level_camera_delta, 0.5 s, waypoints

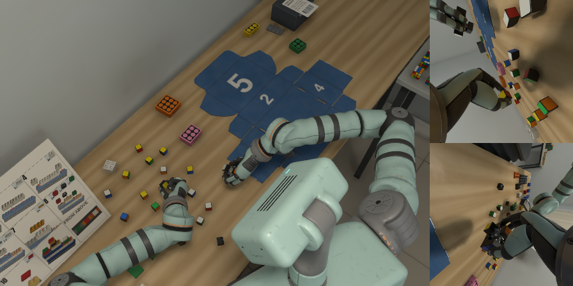R 38 1088 605, -49 76 44, -50 16 -85, 40, tips 12 14 105, 22 75 105, 5 58 104. L -151 1122 571, -66 54 52, -62 -1 -78, 5, tips 13 -28 104, 13 -54 105, 6 -38 53. Base. Camera 1185, -1 84 54, 100 1 0

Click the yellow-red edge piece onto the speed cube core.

R481544479457523466487t502505499i498496500m500501500 L499500500500500500495t501490497i501510497m500500500 B500500500
